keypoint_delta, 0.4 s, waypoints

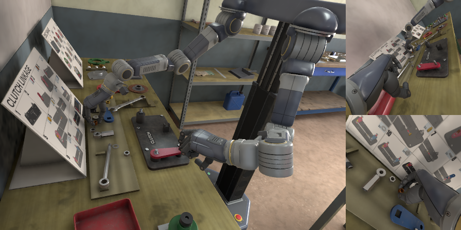R -243 511 725, 0 100 0, -86 0 -50, 9, tips 15 34 125, 24 59 126, 6 58 125, -10 40 66, -22 39 60. L 104 399 455, -38 88 27, 73 47 -50, 28, tips 16 -17 107, 16 -76 107, 6 -43 74, -10 -40 66, -21 -39 60. Base. Camera 527, 8 51 85, 99 -15 0

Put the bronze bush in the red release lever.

R500500500492501496508501505t500509498i499495499m500498499r500500497l501500497 L500500500503502498497498502t500500500i500500500m500500500r500500500l500500500 B500500500
